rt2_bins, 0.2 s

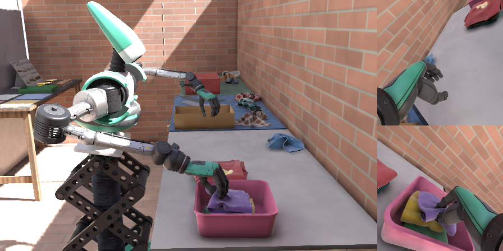R 440 -483 92, 44 -5 -90, 89 -10 44, 2, tips 5 34 124, 21 47 125, 5 55 129, -13 50 123, -27 49 109. L 449 337 140, 10 -10 -99, -73 67 -14, 40, tips 15 -20 124, 21 -74 125, 4 -74 126, -12 -75 122, -27 -77 109. Base. Camera 348 -1543 600, 0 96 -27, 100 0 -2

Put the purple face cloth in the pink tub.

0 133 128 126 128 128 133 255 128 128 128 128 128 128 128 128 128 128 128 128 128 128 128 128 128 128 128 128 128 149 128 128 128 128 128 128 128 128 128 128 128 128 128 128 128 128 128 128
